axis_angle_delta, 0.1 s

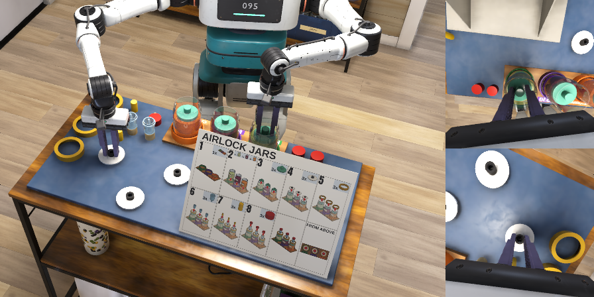R 523 -404 40, 0 1 -100, -5 -100 -1, 22. L 491 62 134, 0 0 -100, -5 -100 0, 29. Base. Camera 1689 -67 1318, -69 0 -73, -4 100 4

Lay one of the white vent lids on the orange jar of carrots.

right position: 0.0 0.0 0.4; gripper: 1.2
left position: 0.0 0.0 0.4; rotation: 0.78 -0.62 -0.05 0.1
base: 0.0 0.0 0.0
